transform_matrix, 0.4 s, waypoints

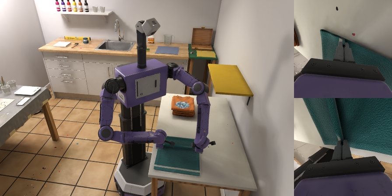R 302 -2 27, -39 35 -85, 64 -57 -52, 6. L 472 197 27, -40 35 -85, 64 -56 -53, 6. Base. Camera 1148 -656 1094, -72 46 -53, 54 84 0
right matrix: 0.664 0.638 -0.391 0.302 0.748 -0.566 0.347 -0.002 0.000 -0.523 -0.852 0.027; gripper: 0.006
left matrix: 0.657 0.639 -0.400 0.472 0.754 -0.558 0.347 0.197 -0.001 -0.529 -0.849 0.027; gripper: 0.006
base: 0.000 0.000 0.000

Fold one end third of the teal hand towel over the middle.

right matrix: 0.657 0.614 -0.437 0.309 0.754 -0.537 0.379 -0.007 -0.002 -0.578 -0.816 0.027; gripper: 0.007
left matrix: 0.657 0.612 -0.440 0.478 0.754 -0.534 0.384 0.191 0.000 -0.584 -0.812 0.027; gripper: 0.007
